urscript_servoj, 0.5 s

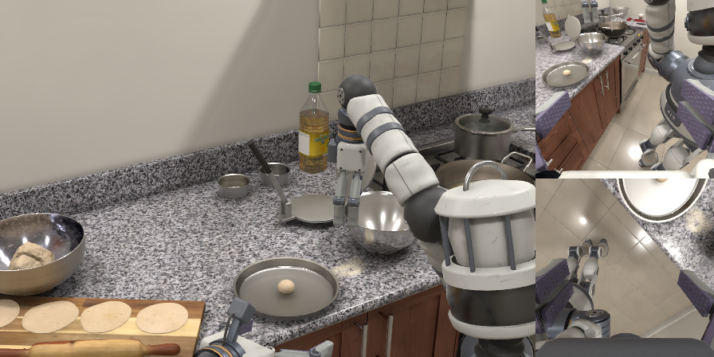R joints 170 -22 -70 74 34 -113 -54, 304 -318 281, 0 0 -100, 0 -100 0, 120. L joints 145 51 76 85 2 -84 114, 326 107 288, -34 -89 -30, -94 35 2, 120. Torso joints 416. Camera 136 889 914, 24 -87 -43, -96 -26 -1
servoj([2.9601, -0.3848, -1.2275, 1.2979, 0.5947, -1.9779, -0.9369]) # right
rq_move(0) # right
servoj([2.5228, 0.8976, 1.3208, 1.4814, 0.0374, -1.4652, 1.9847]) # left
rq_move(0) # left
set_torso([0.416])

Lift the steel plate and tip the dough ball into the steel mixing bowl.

servoj([2.9421, -0.3795, -1.2497, 1.3697, 0.6209, -1.9274, -0.8690]) # right
rq_move(40) # right
